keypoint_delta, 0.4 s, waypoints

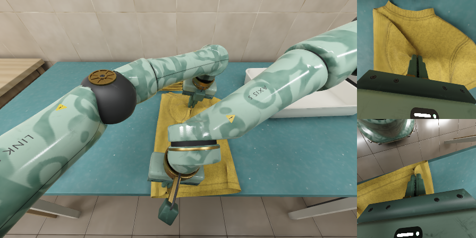R -30 388 116, -26 97 1, -97 -26 1, 2. L 53 387 418, -19 97 17, 98 20 -1, 2. Base. Head 0 49. Camera 417, 0 75 66, 100 0 0

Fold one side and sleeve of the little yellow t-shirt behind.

R507502500496500499505502499 L507503500496499500505501500 B500500500 E500500
